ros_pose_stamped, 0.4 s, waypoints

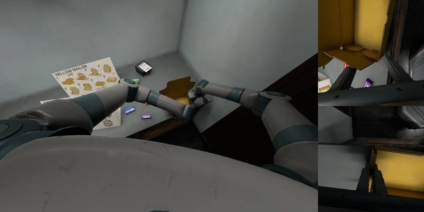R 621 -178 28, 10 6 -99, -47 88 0, 9. L 479 -10 79, 35 35 -87, -62 -61 -50, 78. Base. Camera 119 6 874, 44 8 -90, 18 -98 0
right_pose: {position: {x: 0.6207, y: -0.1777, z: 0.0276}, orientation: {x: -0.240, y: 0.969, z: 0.016, w: 0.055}}
right_gripper: {position: 0.0085}
left_pose: {position: {x: 0.4789, y: -0.0096, z: 0.0786}, orientation: {x: -0.892, y: 0.372, z: -0.099, w: 0.236}}
left_gripper: {position: 0.0781}
base: {forward: 0.0000, left: 0.0000, turn_left: 0.000}

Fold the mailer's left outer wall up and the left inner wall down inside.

right_pose: {position: {x: 0.6191, y: -0.1752, z: 0.0270}, orientation: {x: -0.243, y: 0.968, z: 0.016, w: 0.052}}
right_gripper: {position: 0.0000}
left_pose: {position: {x: 0.4985, y: -0.0146, z: 0.0773}, orientation: {x: -0.751, y: 0.637, z: -0.108, w: 0.136}}
base: {forward: 0.0000, left: 0.0001, turn_left: 0.000}
